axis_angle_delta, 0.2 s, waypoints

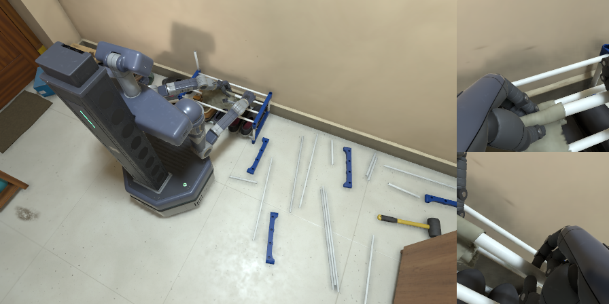R 593 -242 251, 40 5 -92, 92 1 40, 2, tips 19 34 106, 19 57 107, 6 45 63, -10 43 56, -22 42 51. L 587 -115 253, 1 -50 -87, -100 -2 0, 0, tips 16 -37 125, 21 -56 127, 4 -48 124, -12 -47 122, -27 -49 109. Base. Camera -406 -697 1586, 40 26 -88, 46 -89 -5

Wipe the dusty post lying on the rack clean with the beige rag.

right position: 0.0 -1.4 0.1; rotation: -0.09 -0.09 -0.99 0.3; gripper: 0.0; thumb: 0.3 1.8 -1.0; index: 0.4 -1.8 -1.1; middle: 0.0 0.0 0.0; ring: 0.0 0.0 0.0; little: 0.1 -0.1 0.1
left position: 0.1 0.2 -0.1; rotation: 0.58 0.21 0.78 0.2; thumb: 0.0 -1.7 -0.6; index: -0.1 1.4 -0.5; middle: 0.0 0.1 -0.1; ring: 0.0 0.0 0.0; little: 0.0 0.0 0.0
base: 0.0 0.0 0.0
